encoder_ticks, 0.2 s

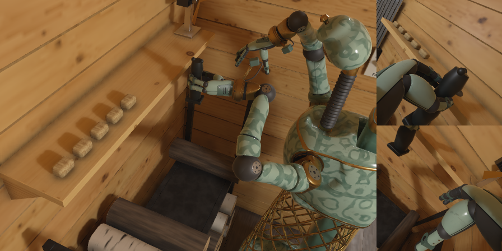R joints 157 5 88 54 115 108 -128, 328 -26 653, 0 0 -100, 100 0 0, 81, tips 13 -10 103, 18 89 104, 3 90 105. L joints 122 42 113 114 45 99 -29, 448 153 684, 89 -45 -10, -45 -89 0, 26, tips 13 -20 104, 17 -58 105, 4 -58 105. Torso joints 588. Camera 158 947 1235, 27 -70 -66, -91 -41 7
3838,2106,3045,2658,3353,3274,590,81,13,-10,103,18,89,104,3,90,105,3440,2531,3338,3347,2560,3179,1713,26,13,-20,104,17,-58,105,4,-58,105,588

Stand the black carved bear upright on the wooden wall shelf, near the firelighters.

3838,2106,3045,2658,3353,3274,590,81,13,-10,103,18,89,104,3,90,105,3504,2478,3346,3166,2588,3112,1606,11,14,-32,101,17,-50,103,4,-53,103,588
